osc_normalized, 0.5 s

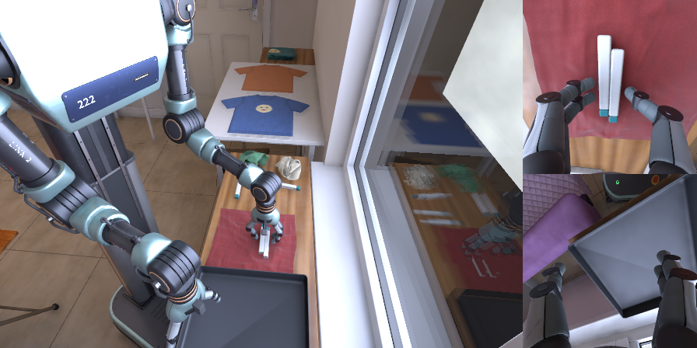R 411 -180 142, 0 0 -100, 0 100 0, 126, tips 0 -75 146, 12 74 147, -12 74 147. L 384 188 23, 0 0 -100, -90 -43 0, 42, tips 0 30 146, 12 -29 147, -12 -29 147. Base. Camera 687 -347 846, -38 64 -66, 85 52 1

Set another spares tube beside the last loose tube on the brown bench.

[0.000, 0.000, 0.000, 0.000, 0.000, 0.000, -1.00, 0.000, 0.000, 0.000, 0.000, 0.000, 0.000, 0.000, 0.000, 0.000, -0.111, 0.089, 0.190, 0.000, 0.000, 0.000, 0.33, 0.000, 0.000, 0.000, 0.000, 0.000, 0.000, 0.000, 0.000, 0.000, 0.000, 0.000, 0.000]
